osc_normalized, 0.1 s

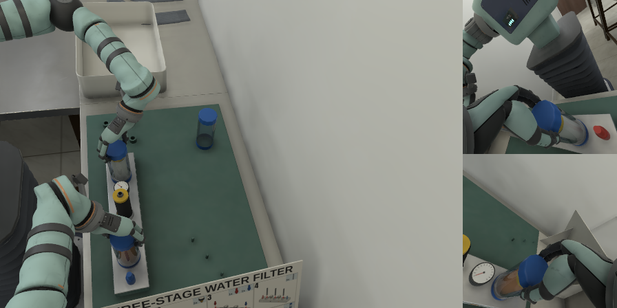R 403 -195 186, 0 0 -100, 93 -36 0, 54, tips 12 5 104, 18 72 106, 3 72 105. L 402 54 185, 0 0 -100, 78 63 0, 53, tips 14 -6 105, 18 -72 105, 3 -71 105. Base. Camera 462 -525 985, 25 53 -81, 96 -24 14

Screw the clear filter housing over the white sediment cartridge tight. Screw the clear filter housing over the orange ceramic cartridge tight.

[-0.001, 0.002, 0.000, 0.004, 0.001, 0.165, -0.42, 0.000, 0.000, 0.000, 0.000, 0.006, 0.000, 0.000, 0.006, 0.000, 0.000, 0.000, 0.000, 0.003, -0.002, 0.159, -0.40, 0.001, 0.006, 0.000, 0.001, -0.013, 0.000, -0.001, -0.007, 0.000, 0.000, 0.000, 0.000]
